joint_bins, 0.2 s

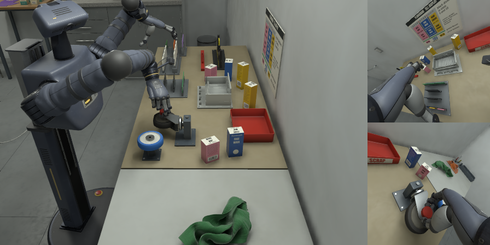R joints 119 -2 -105 102 97 -101 147, 427 31 115, 0 0 -100, 64 -77 0, 26, tips 15 26 124, 23 68 125, 6 68 124, -10 40 63, -21 39 57. L joints 151 64 -99 130 102 -115 95, 346 293 301, 0 0 -100, -79 -61 0, 96, tips 15 36 106, 21 -129 107, 4 -130 108, -13 -131 104, -31 -125 83. Torso joints 631. Base. Camera 776 -1053 801, -20 81 -55, 98 22 -3

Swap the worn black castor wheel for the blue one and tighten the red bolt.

128 146 132 157 94 151 78 29 128 129 128 128 126 128 128 126 128 128 128 127 128 129 127 128 128 128 128 128 128 127 255 128 128 128 128 128 128 128 128 128 128 128 128 128 128 128 128 128 128 128
